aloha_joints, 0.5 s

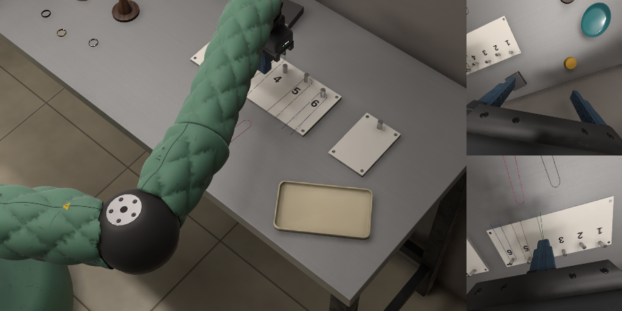R joints 103 32 -99 91 -79 87 -153, 840 -85 887, 0 0 -100, -52 85 0, 0. L joints 109 38 -95 89 104 -97 51, 846 187 1006, 0 0 -100, 0 100 0, 110. Torso joints 462. Camera 616 -1020 2054, 8 54 -84, 97 -25 -6
[1.901, 0.667, -1.658, 1.555, 1.820, -1.688, 0.892, 1.00, 1.802, 0.550, -1.726, 1.597, -1.385, 1.526, -2.663, 0.00, 0.462]

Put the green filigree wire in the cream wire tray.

[1.901, 0.667, -1.658, 1.555, 1.820, -1.688, 0.892, 1.00, 1.814, 0.552, -1.716, 1.591, -1.373, 1.545, -2.661, 0.03, 0.462]
